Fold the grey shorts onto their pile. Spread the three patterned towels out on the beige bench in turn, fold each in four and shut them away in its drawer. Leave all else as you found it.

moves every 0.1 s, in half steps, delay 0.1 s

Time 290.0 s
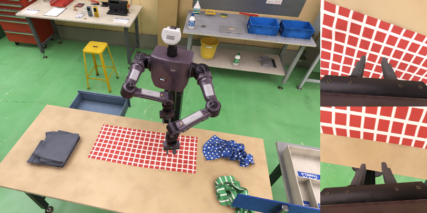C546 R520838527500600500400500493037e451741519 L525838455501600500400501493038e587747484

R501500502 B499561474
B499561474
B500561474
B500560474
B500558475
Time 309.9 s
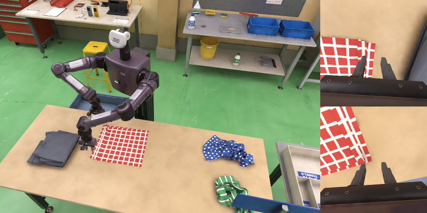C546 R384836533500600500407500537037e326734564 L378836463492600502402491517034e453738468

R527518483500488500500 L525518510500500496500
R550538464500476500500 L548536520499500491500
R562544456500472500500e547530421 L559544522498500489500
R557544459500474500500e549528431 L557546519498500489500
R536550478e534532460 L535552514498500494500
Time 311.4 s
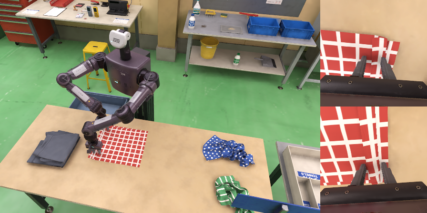C546 R391855525500600500401500516037e334744551 L385854469500600500401500517034e448749473

R474498507 L474498507498500501503
R477496505 L478498507498500501503
R482496504 L480498506500500500497
R482498504 L483496506
R482498504 L483496506
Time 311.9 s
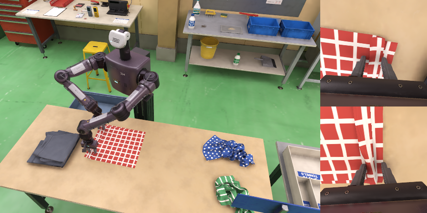C546 R384854526500600500401500516037e331742556 L377854470500600500401500517037e443749478

R482496504 L482496504
R483490506 L483492503
R488466503 L490466504
R496442500e489460512 L497440502
R498430501 L501428502
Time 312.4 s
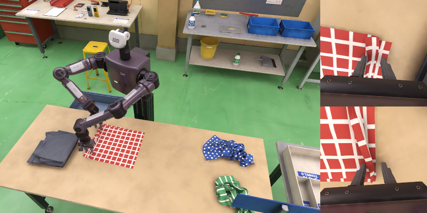C546 R379851527501600500401500516037e328739561 L372851471500600500401500517034e438748482

R499432503 L501432502
R501458502 L501458502500500500503
hold
R501500502
hold
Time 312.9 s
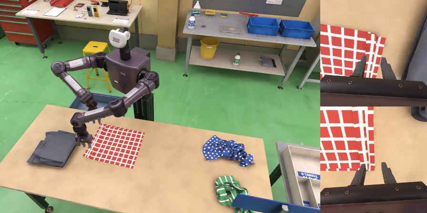C546 R378838527500600500401500517037e326731564 L371838472500600500401500517037e440741478

hold
hold
hold
R533518503499502503495 L513518475501502502495
R560538505500506504491 L522538453499504503491
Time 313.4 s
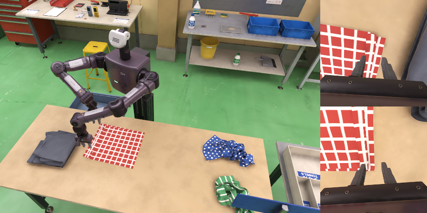C546 R378838527500600500401500516037e326731564 L372838472500600500401500517037e440741478

R557544504500508504500 L525544454500504504500
R539542502499506503500 L519542469500504504500
R519542504 L508540490
R503538505500502500500 L503536501
R499526503 L500524504
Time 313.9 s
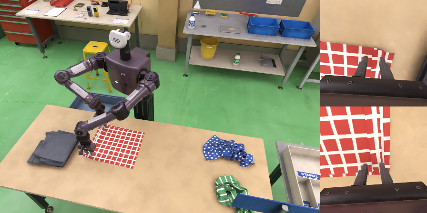C546 R390851528497600501402497521028e333743552 L376851462497600501402497520028e442749479

R500514500 L503514501
R502508499 L504508500
R504504500
hold
L504500502
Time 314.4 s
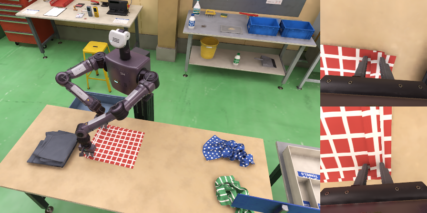C546 R389854528498600501402498522028e334744552 L375854462498600500402498520028e441750480

hold
hold
R499500503500500500493 L501498502500500500492
R497500502500500500490 L499498503500500500490
R497498502500500500490e501492497 L498500504500500500490
R497498502501500502490 L499500503
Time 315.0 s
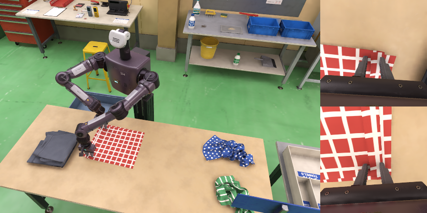C546 R388854528498600501402498522028e333744552 L374854462498600500402498520028e440750481

R497498502 L499498503
R497500499500500500491 L499498503501500502490
R497500502500500500491 L498500504500500500491
R497498502500500500495 L498500501500500500495
L499498503500500500495
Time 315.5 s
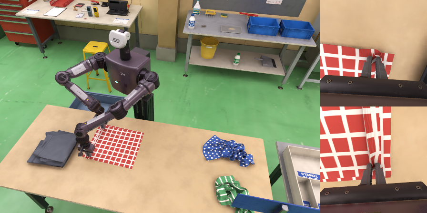C546 R387854529498600501402497522008e333743553 L373854463498600500402498520003e438751482

hold
R503500501
L506500501
hold
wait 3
Le498516508
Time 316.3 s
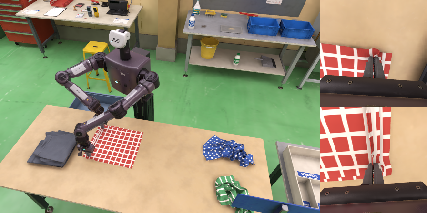C546 R387854529498600501402497522002e333743553 L373854463498600500402498520002e438751483

Le502524511
L506500501e501528513
Le500526514
Le500522512
Le500520512
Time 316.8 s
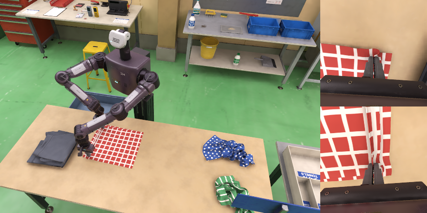C546 R387854529498600501402497522002e333743553 L373854463498600500402498520002e440757484

Le502520511
Le502520511
hold
Le505520508
hold
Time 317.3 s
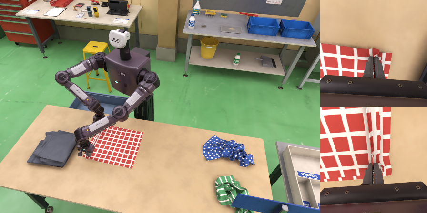C546 R387854529498600501402497522002e333743553 L373854463498600501402498520002e441761485

Le507520507
Le511528510
Le509526511
Le508522509
Le509524511
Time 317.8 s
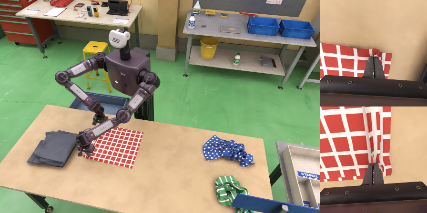C546 R387854529498600501402497522002e333743553 L373854463498600501402498520002e444768487

Le510526515
Le509526518
Le509528518
Le508528521
Le509528525
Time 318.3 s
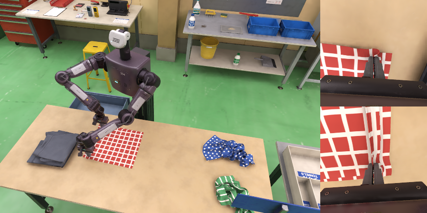C546 R387854529498600501402497522002e333743553 L373854463498600501402498520002e448778492

R503498501 L501498502e507526526
R503482501497500495500 L501482502e502516518
R503466501497500488500 L501466502499500498500
R501466502498500485500 L498464501498500497500
R497476502499500487500 L495474503
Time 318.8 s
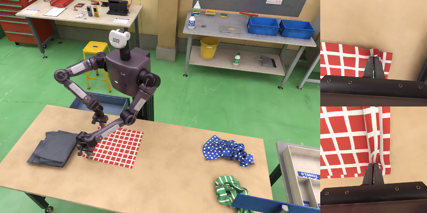C546 R387851529502600500402502522002e330740556 L373851463499600501402499520002e449783496

R493490504498500485500 L490488506500500496500
R488502507496500486500 L483500506499500494500
R483510511495500484500 L478506507499500494500
R484514512497500483500e482512561 L479510508499500494500
R489520509498500485500e488524552 L484518508498500497500
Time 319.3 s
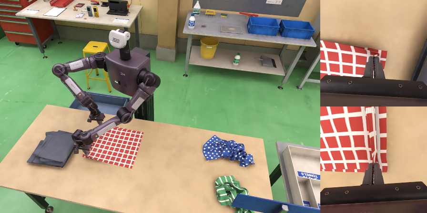C546 R384849530516599497404516521002e324739570 L369849464504600500402504520002e443777496

R495524508497500488500e495524536 L492522505
R500516504497500492500 L501514502
hold
hold
L503498501
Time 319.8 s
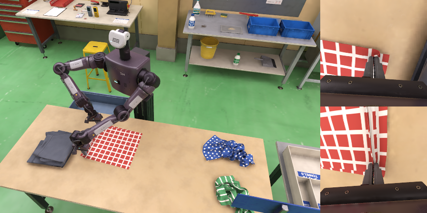C546 R382853531526597494406526521002e322743579 L366853465506600499402506520002e440773496

hold
hold
R502500503501500502510 L504498502499500503507
R503500501501500502514 L504498502499500503514
R503498501501500502500 L504498502
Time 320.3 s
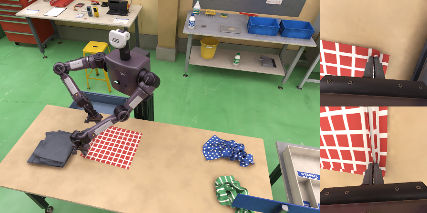C546 R382853531525597495406526521002e322743579 L366854465505600499402505520002e440774496

R499498503500500504518 L498496501500500504517
R489498502501500509500 L492496505503500508500
R482498504502500511505 L485496507502500511505
R477496505503500512500 L481494507501500513500
R477494505504500514503 L485494507503500512503
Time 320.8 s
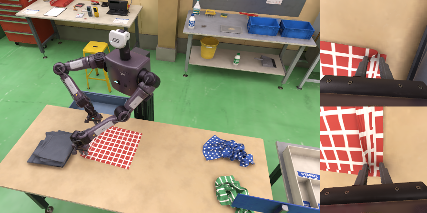C546 R379853532518598496404519521026e322742577 L363853465498600500402498520027e441775496

R483484503504508514500 L494486506503500508500
R489474502503518512504 L506472506500500504503
R492456503503520512500 L516456507
R493446500503520512500 L522446505501500502500
R498464501 L517462504501500502500e500494493
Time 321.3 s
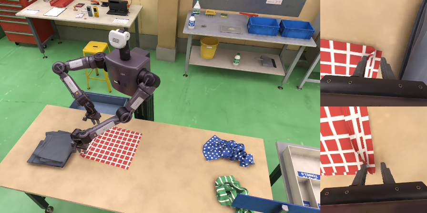C546 R374845533506600498406507534033e322738576 L362846467493600501402493520033e444779497

R501488502501504502500 L507486503e492472476
R500498500 Le488460470
Le488458470
Le488460474
Le489462479
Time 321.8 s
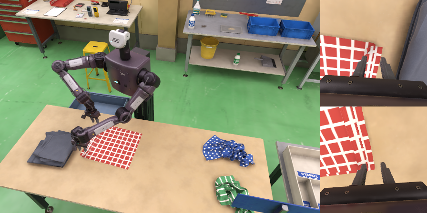C546 R374843533505600499407505537033e322737576 L363843467492600501402492520033e442771491

Le488462481
Le486462485
Le486466490
Le489470493
Le487468494
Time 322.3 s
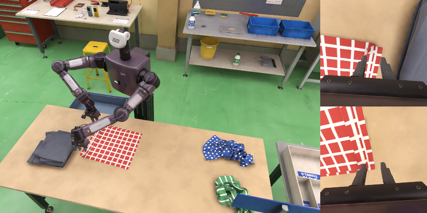C546 R374843533505600499407505537033e322737576 L363843467492600501402492520033e440763487

Le486468497
Le486470500
Le487472501
Le487474501
Le489476502
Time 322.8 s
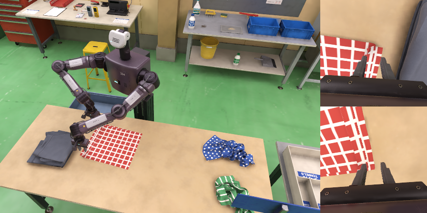C546 R374843533505600499407505537033e322737576 L363843467492600501402492520033e438757486

Le489476502
Le489476502
Le489476502
Le492476503
Le492476503
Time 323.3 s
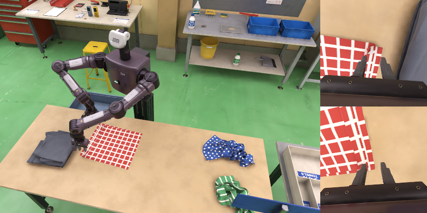C546 R374843533505600499407505537033e322737576 L363843467492600501402492520033e437750484

Le490476504
Le490474504
R501486502501504502503 L511484503500500500504e502468492
R500450500503512508500 L527450505e529454463
R500434500504514510500e501468487 L531434504499500503500
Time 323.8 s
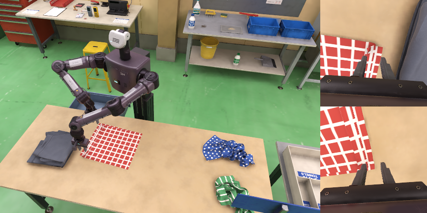C546 R373840533503600499408503540033e322735575 L365840467493600501402493520033e439740479

R503460501e502478492 L521458503
R503488501e501492497 L509488504
R499500503500502500500 L502500503
hold
hold
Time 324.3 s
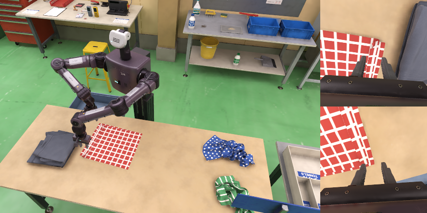C546 R373833533500600500411500545036e322732575 L368833468491600501402491520037e443736475

hold
hold
hold
R524520482501492502497 L507520512501502497497
R544540465501484502500 L511540521500506496494
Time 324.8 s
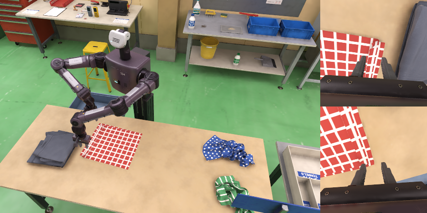C546 R373833533500600500411500545036e322732575 L368833468491600501402491520037e443736475

R547544461499484503500 L513546520500506496500
R540542466499484503500 L511544517498506497492
R529542479499484503495 L509542514497506495500
R517542489499484503500 L506540510499506494500
R507540496500490500500 L504538507
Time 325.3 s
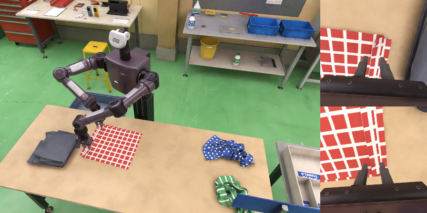C546 R383845524498600501405497531028e330740557 L370845472496600501403496525029e439742479

R503536501e508514490 L502536503
R503526501 L504526502
R502514499 L504514500
R503508501 L504506500
L504502502
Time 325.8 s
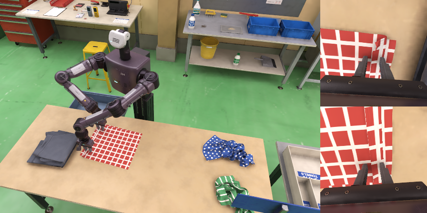C546 R384854523498600501404498527028e332744554 L370854473498600501404498527029e436748484

R503500501 L504500502
R503500501
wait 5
L506498501
hold
hold
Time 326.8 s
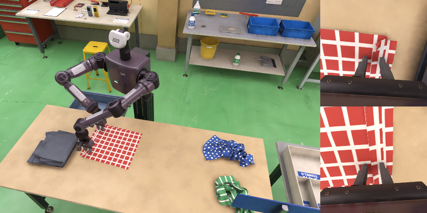C546 R384854523498600501404498527028e332744554 L370854473498600501404498527029e436749484

hold
R501498502500500500493 L501498502500500500492
R498498501500500500490 L498498501500500500490
R497498502498500501490 L499498503498500501490
R497500502498500501490 L499498503
R497500502500500500491 L498498501500500500491
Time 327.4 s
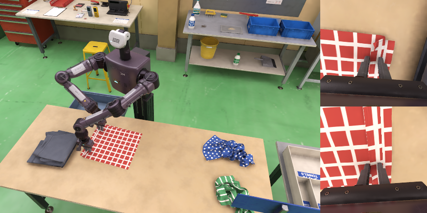C546 R383854523498600500404498527018e332744555 L369854473498600500404498527019e436749484

R497498502501500502493 L499498503500500500491
R497500502501500502495 L499498503500500500495
R496502500 L499500503501500502495
hold
hold
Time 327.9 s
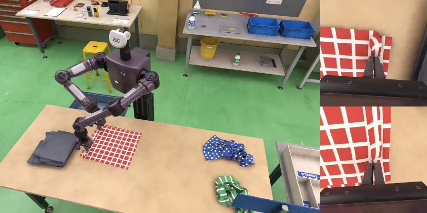C546 R382854524497600500404497526002e331744555 L368854474497600500404497527002e435749486

L503502498
hold
hold
R505490504500500496500 L505492497499500498500
R508480505499500491500 L508482495498500497500
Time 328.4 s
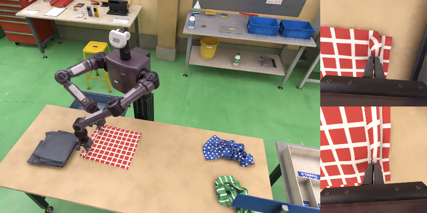C546 R382854524497600500404497527002e331743556 L368854473497600501404497527002e435749486

R508476505498500489500 L508476495498500497500
R509474504498500489500 L508474495498500497500
R508476502498500489500 L508474497500500496500
R509476504499500487500 L508474497499500494500
R508476502499500487500 L510476496497500492500
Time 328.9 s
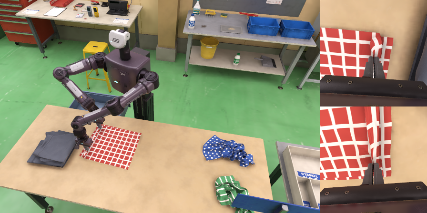C546 R383848524507600499404507526002e327741562 L369849472501600500404501527002e434746485

R509476504497500488500 L511476498497500492500
R509478504496500486500 L510474496499500494500
R508478502499500487500 L510476496499500494500
R507486503500500493500 L508486497
L506494499
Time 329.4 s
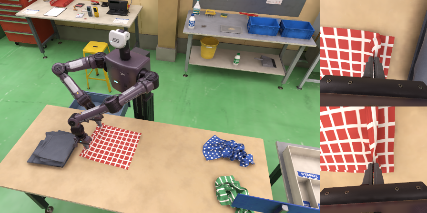C546 R385842524520598495406520526002e323738572 L370842472508600499404508527002e431742488

L505498497497498499500
hold
R504500502 L504498500
hold
hold
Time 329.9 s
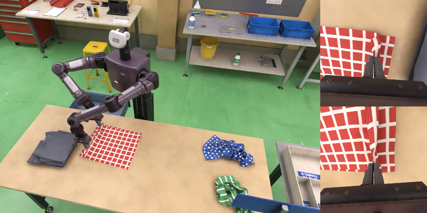C546 R385842524520598495406521526002e323738572 L371842472509600499404509526002e431742488

R499510506501500497500 L497508499499500506500
R493518507 L491518501502500511500
R491522508500500496500 L490522504503500512500
R494524509501500494500 L494522501500500512500
R496526509501498494500 L496522500499500510500
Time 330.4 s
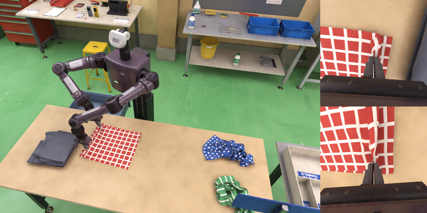C546 R383845525523597495407524526002e323740575 L368846473502600500404502527002e434745486

R497526507500498493500 L497522499500500507500
R498526508499500491500 L498524501499500506500
R498526508499500491500 L498524501499500506500
L500514500
R503506505
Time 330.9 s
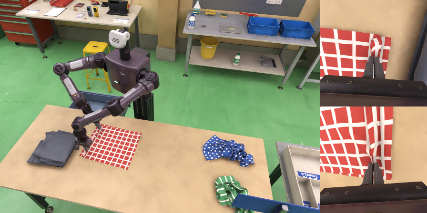C546 R382852526530595494408531526002e323743578 L367852473497600501404497527002e434748486

R505502504500500500500
hold
hold
R501502506504500502507 L502502499499500503507
R501502506502500503514 L501502497499500503514
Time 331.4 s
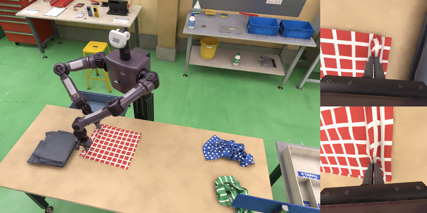C546 R382852525530595493408531525002e323743578 L367852473497600501404497527002e435748486

R500502504502500503500 L501502497499500503500
R499504506503500505518 L499504498499500503520
R492502503504500514500e505492473 L493504504500500507500
R484502505504500521506 L487500506502500511511
R481500503505500523500 L486500504503500512500
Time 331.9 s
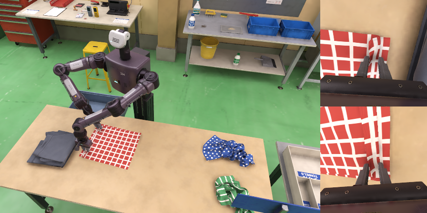C546 R380853527522597496406523526028e323742574 L365853473493600501404493527028e436749484

R482496505505502523504 L487496506502500511504
R485476502504510518500 L493476507501496506500
R489456502504520514504 L501454506501492502504
R496442500504524514500 L509440506501492502500
R496440498504524514500 L511440507501490502500
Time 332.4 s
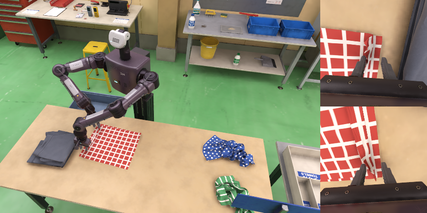C546 R376848527506600499406506534036e324740570 L362849474487599503404487524036e438746481

R497456495503524508500 L517456504501484497500
R497472495501524502500 L519476504502478496500
R496480493500522500500 L521484508502476496500
R496482493501522502503 L530486507501474494503
R498484489500522500500 L538486504500474496500
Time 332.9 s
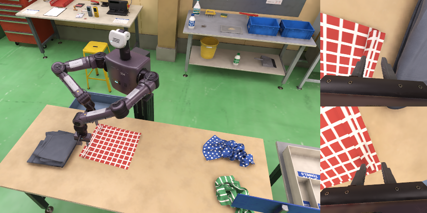C546 R374837526500600500418500557036e324735569 L367838476488599501401488505036e445741474

R497486488500522500504 L544488503501476497504
R494486487500522500500e502492496 L549488502502476496500
R496486486500522500500e503492493 L555490501502476496505
R495488484500522500500e504492491 L560492502501476494500
R492488484500522500500e502496492 L566492503501474494500e544496477
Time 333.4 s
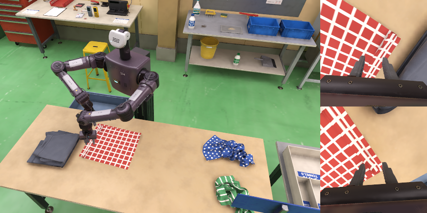C546 R372834522500600500430500572040e324734568 L378835476491600500402492483041e453741469

R491488482500522500500 L572492502501474497500e546492476
R492490479500522500503 L575492500501476497500
R493494478500522500500 L583496500501476494500
R492494476500522500505 L588496501501476494504
R491494478501522502500 L590496500502476496500e565490483
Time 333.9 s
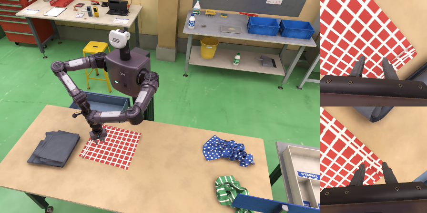C546 R369831516501600500449500586042e325733567 L400834476496600499410496458041e472740461

R490494476501522502500 L594496500502474496505e569478485
R490496473500524500500 L600496501501474494500e574484489
R490498476500522500500 L595498501501478494500e578494493
R493498485498512501500 L560500502501486497500e548498498
L520500502
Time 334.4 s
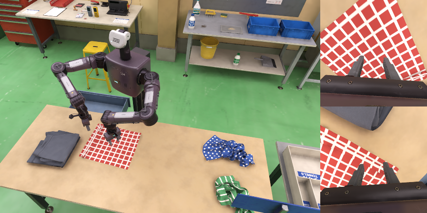C546 R366830509500600501468499595045e326733563 L425833476500600500421500438046e492737458

hold
hold
hold
hold
hold
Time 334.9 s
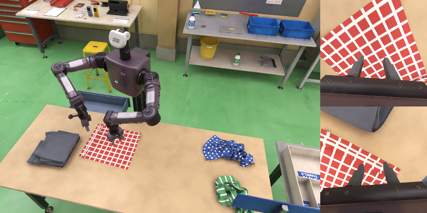C546 R366830509500600500468500595045e326733564 L426833476500600500422500438046e491737458

hold
hold
R499500503
L499500503
hold
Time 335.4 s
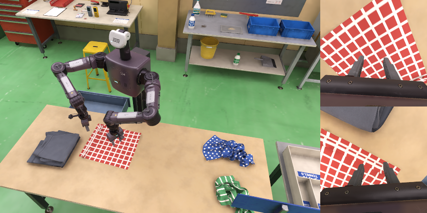C546 R366831509500600500468500595045e326733564 L426833476500600500422500438046e491737458

R501498502
hold
R503500501500502500503 L503500501500498500503
R506506494500512500500 L517504501500490500500
R511514488500522500505 L533510500500478500504
R515516486500524500500 L540514501500474500500
